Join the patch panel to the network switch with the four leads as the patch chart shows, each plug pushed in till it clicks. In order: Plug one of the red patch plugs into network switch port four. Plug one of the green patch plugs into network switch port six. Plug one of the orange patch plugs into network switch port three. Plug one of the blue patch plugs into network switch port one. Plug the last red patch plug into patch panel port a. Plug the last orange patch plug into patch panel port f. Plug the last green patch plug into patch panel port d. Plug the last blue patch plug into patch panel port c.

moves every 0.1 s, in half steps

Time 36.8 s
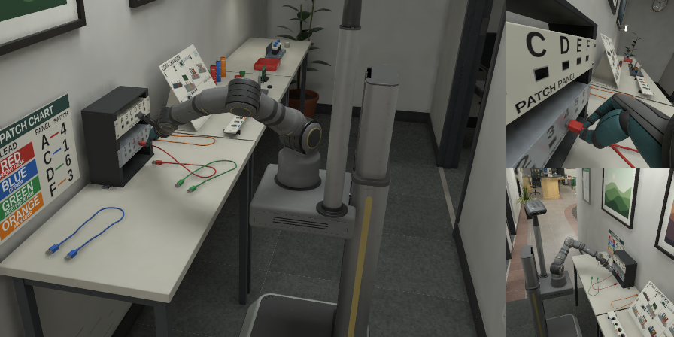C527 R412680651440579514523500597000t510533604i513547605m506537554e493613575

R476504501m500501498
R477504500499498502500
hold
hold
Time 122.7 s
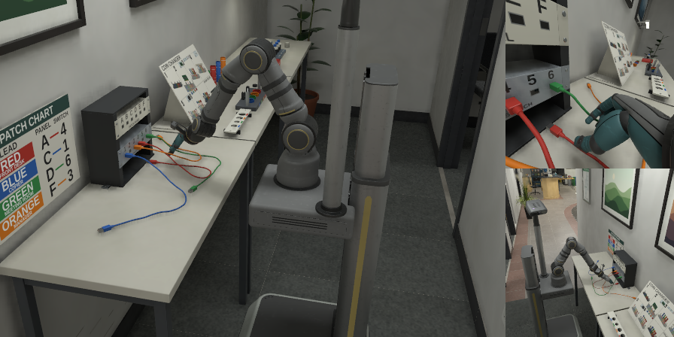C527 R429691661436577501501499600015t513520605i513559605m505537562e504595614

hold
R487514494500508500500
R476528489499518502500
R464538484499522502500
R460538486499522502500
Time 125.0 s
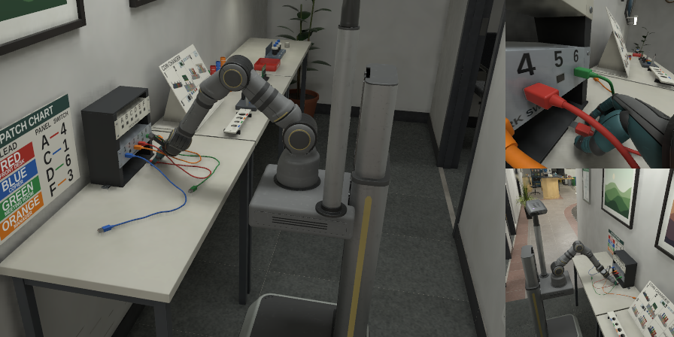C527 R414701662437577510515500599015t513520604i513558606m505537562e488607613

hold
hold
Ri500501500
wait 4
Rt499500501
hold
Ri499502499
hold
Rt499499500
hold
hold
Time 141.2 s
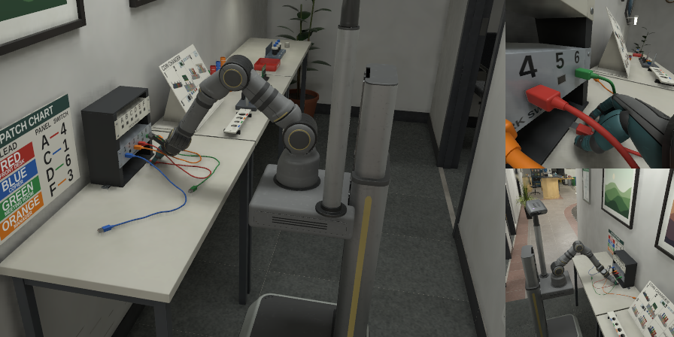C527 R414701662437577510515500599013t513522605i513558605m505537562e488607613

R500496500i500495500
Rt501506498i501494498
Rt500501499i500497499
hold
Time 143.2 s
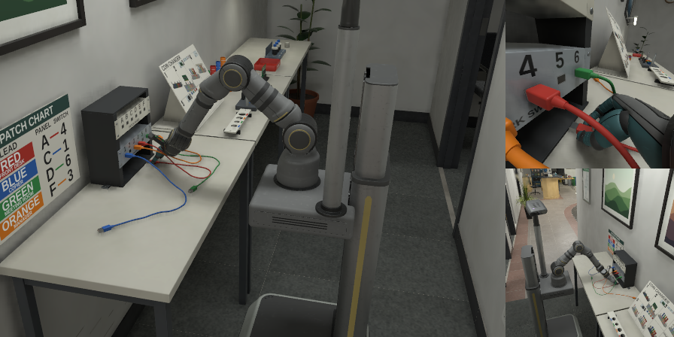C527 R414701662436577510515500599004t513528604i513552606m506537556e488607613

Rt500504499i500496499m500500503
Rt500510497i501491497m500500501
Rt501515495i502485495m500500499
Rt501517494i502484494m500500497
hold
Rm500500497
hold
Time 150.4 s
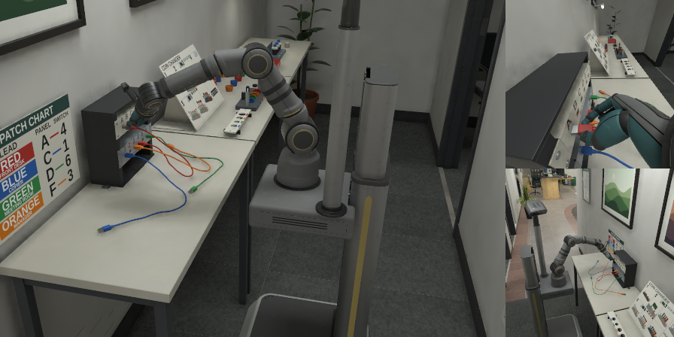C527 R403655627428568515540524588001t509531603i517550606m506538553e502595603

hold
hold
R510500497
R522500495t507519493
R523500493
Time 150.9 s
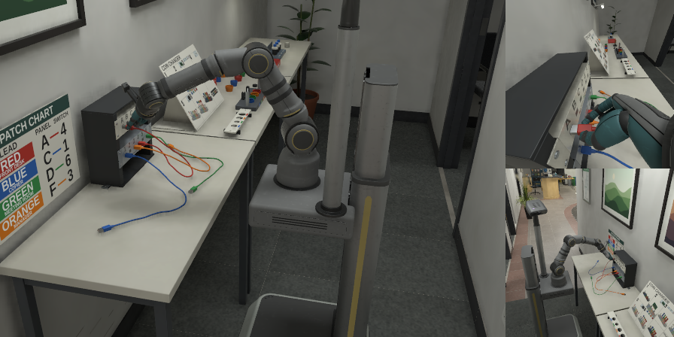C527 R404655627428568515540524588001t509530604i517550606m506538553e503594603

hold
hold
R500500503
hold
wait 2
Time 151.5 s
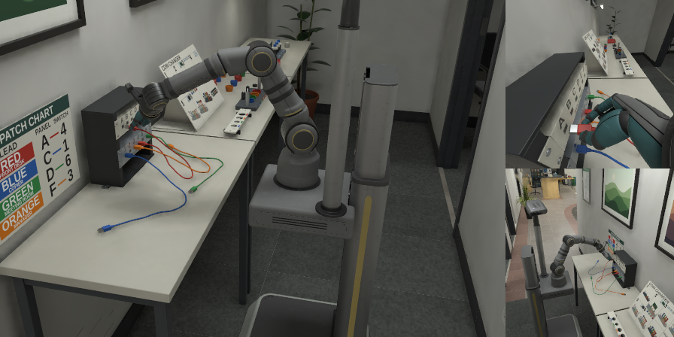C527 R406655626428568515540524588001t509530604i517550606m506538553e505593603

hold
R492500504
R485498506
R480498509
R481498508t507519492
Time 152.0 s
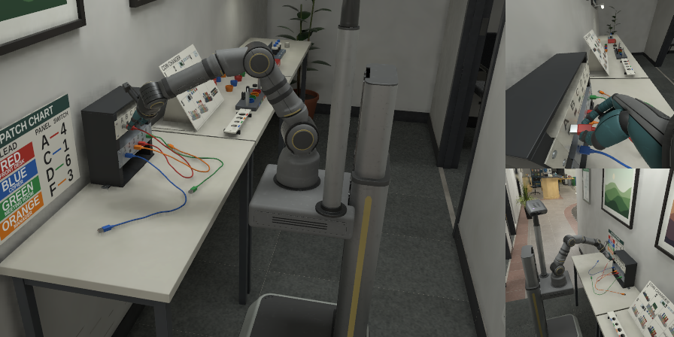C527 R404655627428568515540524588001t509530604i517550606m506538553e503594603

R488500506
hold
R496500502
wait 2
R497500500
R496500499
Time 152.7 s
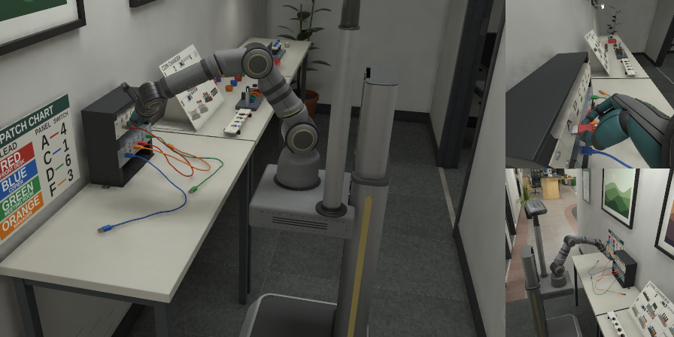C527 R403655627428568515540524588000t509531603i517550606m506538553e502595603

R491500498
R488500498t508519493
hold
hold
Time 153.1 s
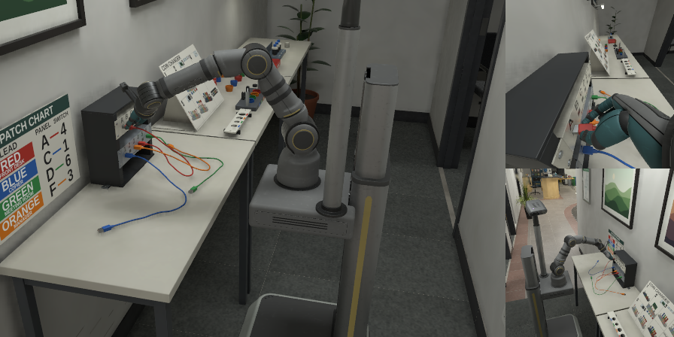C527 R403655627428568515541524588000t509531604i517550606m506538553e501595603

hold
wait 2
R494500501499500502500
hold
hold
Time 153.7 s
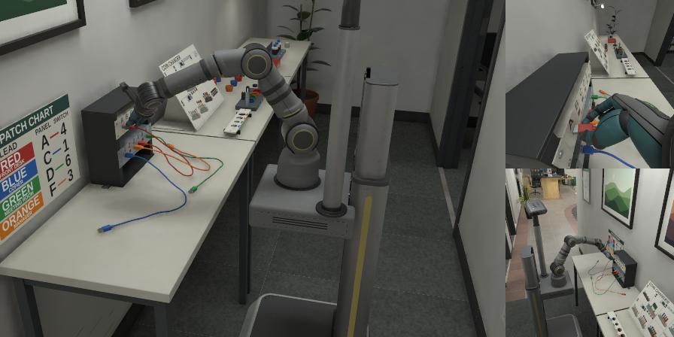C527 R403655627428568515541524588000t509531604i517550606m506538553e501595603

R491502498500500500500t509517493i500480491
R488502496
R485502496t509516494i500481492
R485502496t508515494i500481492
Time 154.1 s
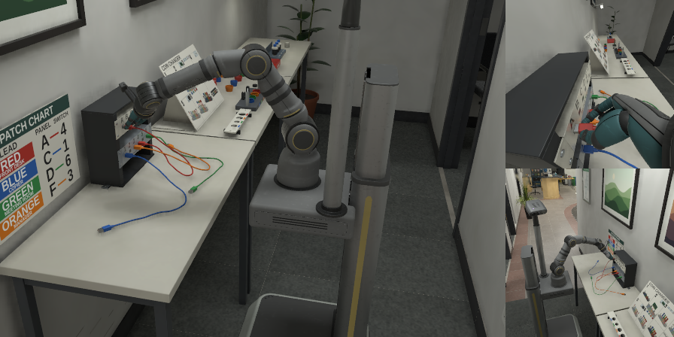C527 R402655627428568515541524588000t510532603i517551606m506538553e501596603

R485502496t508514495i500481492
R487502497
hold
hold
hold
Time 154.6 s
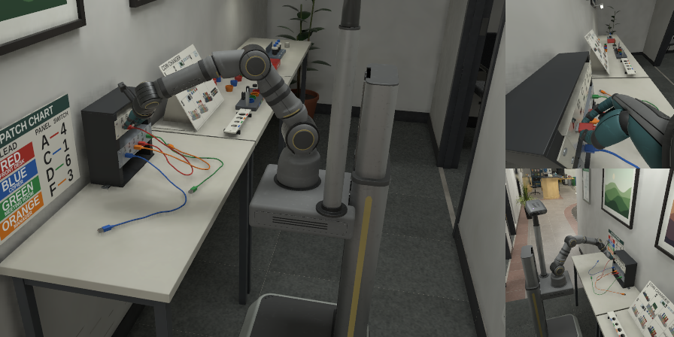C527 R402655626428568515541524588000t511532603i518551606m506538553e500596603

R494500501t504507498i499490496
R499500502t499500500i499500500
R502500501t500499500i500501500
R502500501500498500500t501498500i501501500
R507500501507492498500t501498500i501501500
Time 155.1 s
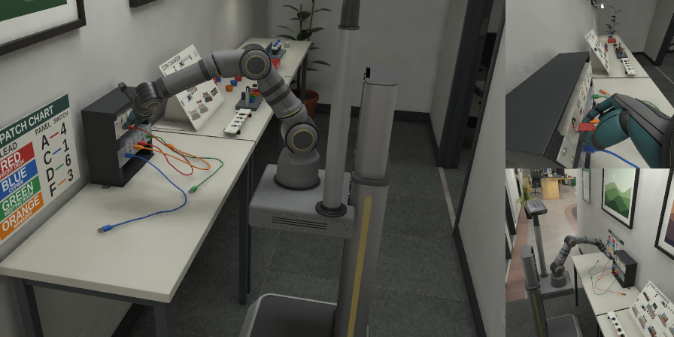C527 R402654626428568515541524588003t510530604i517554606m506538553e501596603

R514500498515484494500t501497500i501502500
R522500497525476491500t501494500i499504499m500499503
R527500495530472491500t501494500i497503499m500498506
R525500497530474491500t501495501i496501500m500498506
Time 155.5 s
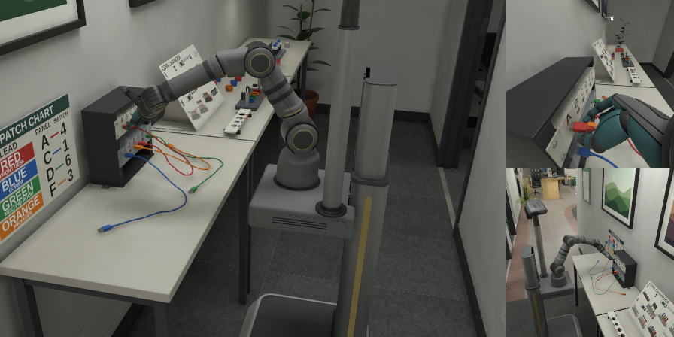C527 R405655626429569515531512594009t511525604i517557605m506537556e504594602

R520500498525478491500t501497501m499500505
R511500499i497499500m499501504
R506500499507494498500t501499500
R502500501t501500500m500500502
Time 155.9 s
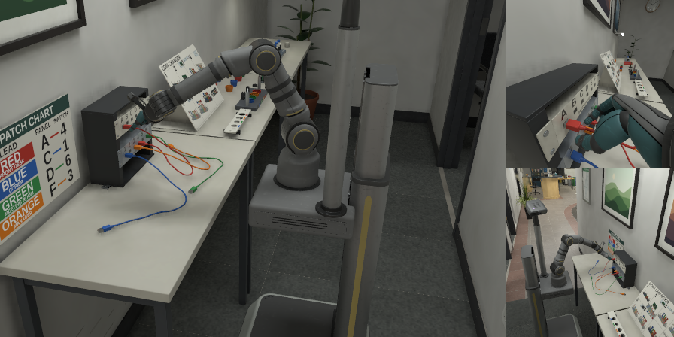C527 R407655625430570515522501598012t512522605i513557606m505537561e507592602

hold
R500500503
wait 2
R498500503t500505500i500494500
R495500503
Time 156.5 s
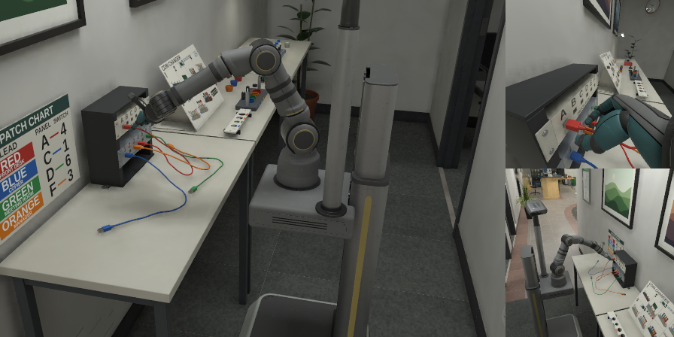C527 R407655625430569516522500598010t513523605i512556606m505536562e507592602

Rt500505500i501494500
Rt500505500i501493500
Rt500505500i501494500
Rt500505500i500499499
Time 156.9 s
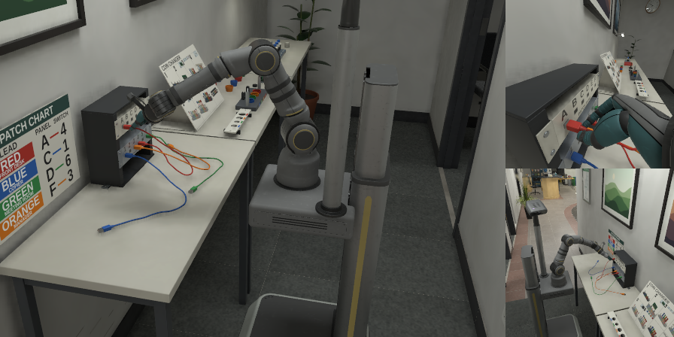C527 R407655626430569516522500598001t513529605i513549606m505536562e507592602

Rt500505500
Rt500502500i500499499
Rt500504498i501491498
Rt501509496i502485496m500500497
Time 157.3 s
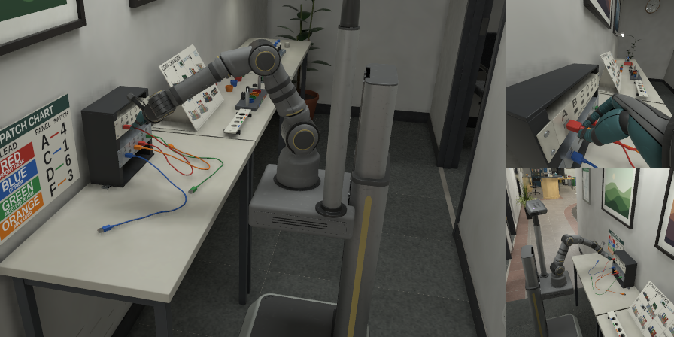C527 R407655626430569516522500598000t513532605i513548606m505537562e507592602

Rt502513494i503483494
hold
Rt501513495m500500497
R497500500
R494500501m500500497
R492500501m500500497
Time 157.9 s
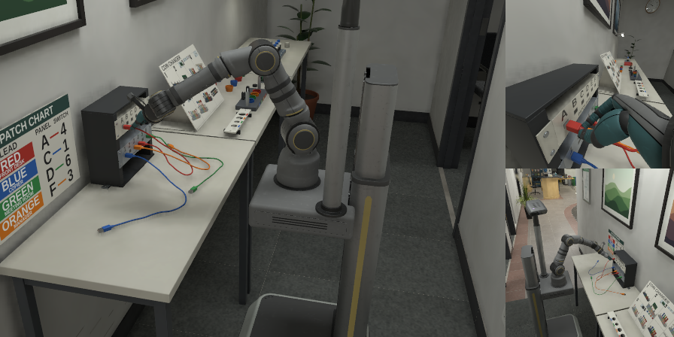C527 R407655626430569516522500598000t513532604i514546606m505537557e507592602

R489502501
R486502502
R483502502m500500498
R483504502
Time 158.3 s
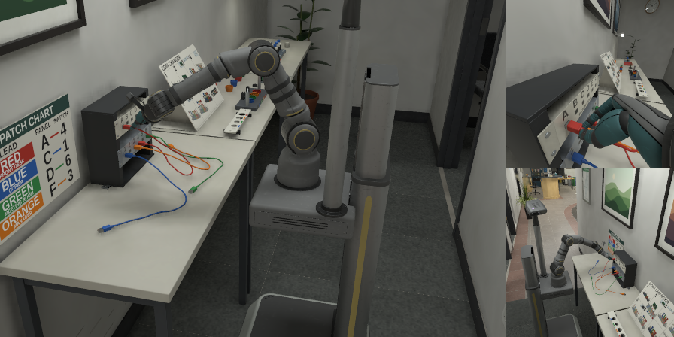C527 R406655626430570516522500597000t511532604i514546606m505537555e506593602

R480504502
R480504502m500501499
R479504504e489508491
R480504502
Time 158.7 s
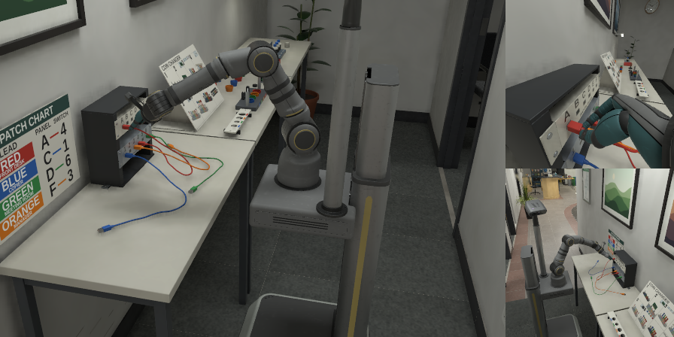C527 R406655626430570516522500597000t511532604i514546606m505538553e505593602

hold
hold
hold
R492502501t503511496i502488495
R502500501t503503499i501497498m500500503
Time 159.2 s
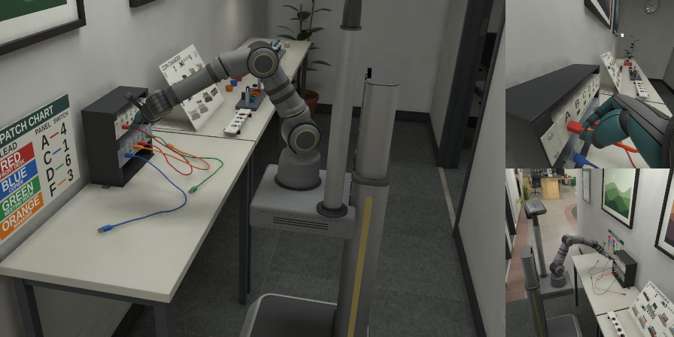C527 R405655626430570516523500597000t511532604i514546605m505538553e505594601

R513500500t502493500i500507499m500498506
R524500496t501491500i499510500m500499505
R524502496t501490500i499511500
Rt500494501i499506501m500500502
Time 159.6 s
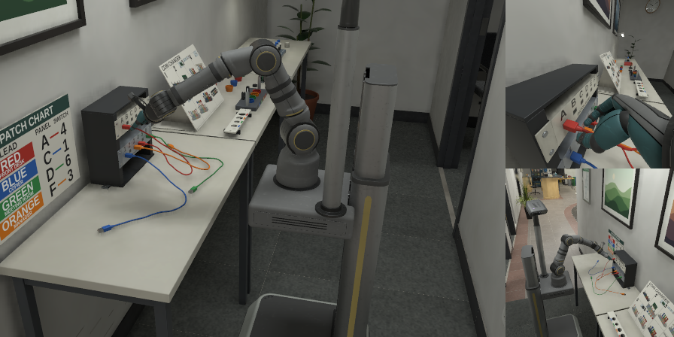C527 R408655625430569516522500598009t513524604i513555605m505537558e508592601

Rt500498500m500500502
hold
Ri500499500m500500502
hold
Rm500500502
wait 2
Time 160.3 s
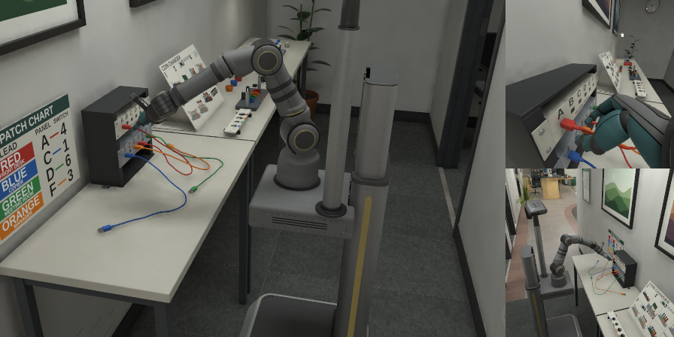C527 R409655625430569516522500598012t513522604i513557606m505536562e508592601

R517482498t500498501i500502500
R536466493
R566448488500506500500
R582450493500510497500t500499500
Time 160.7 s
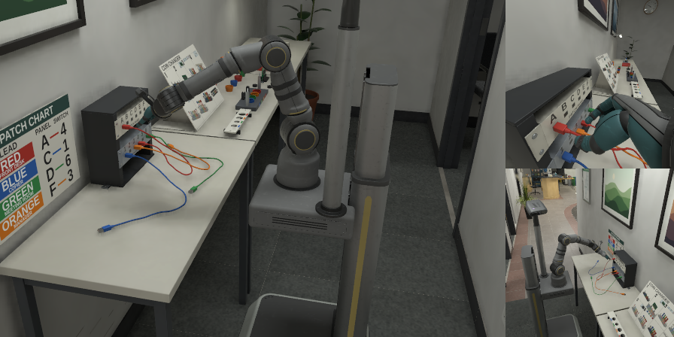C527 R416649624430569517523500597014t513520605i513559606m505536562e514589602

R578476524500516497500
R563512562500520497500
R542546595500520497500
R527562611500520497500
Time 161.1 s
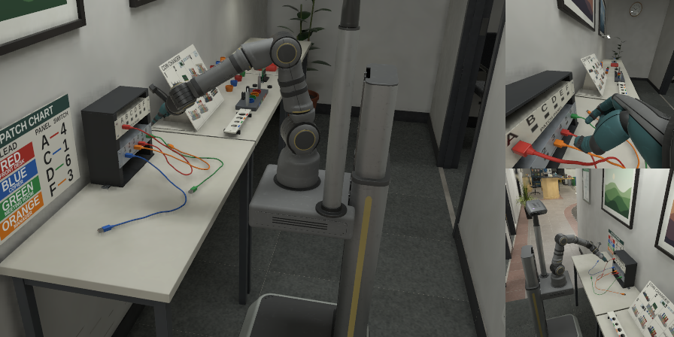C527 R426651634433570523533500594015t512520605i513559606m505536562e521587604

R520568613500518497500
R519568615498520499500
R519568615500518500500
R519568615500518500500
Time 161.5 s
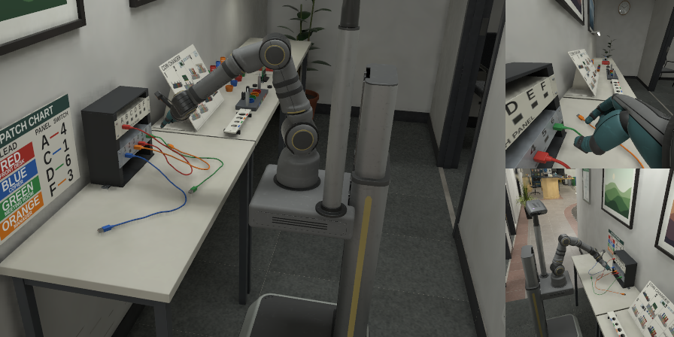C527 R429663653436571530543500590015t512520605i513559606m505536562e516589606

R520568613500518500500
R519568612498518499500
R519568612498518499500
R516568612500518497500
